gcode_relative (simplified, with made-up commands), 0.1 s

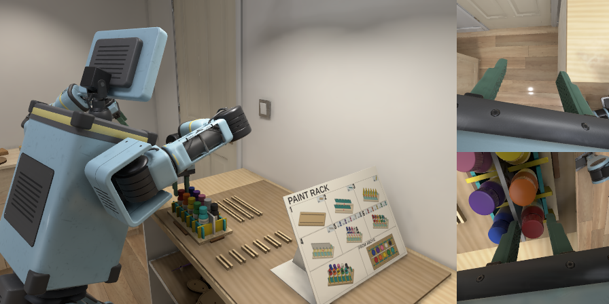R 387 -18 114, 0 0 -100, -97 26 0, 37. L 414 396 339, 57 0 -82, -41 -86 -29, 70. Base. Camera -354 -932 651, 71 63 -30, 66 -75 -1

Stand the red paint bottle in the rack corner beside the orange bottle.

T1 G91 G1 X0.1 Y0.0 Z3.8 A0.0 B0.0 C0.0 S41.5
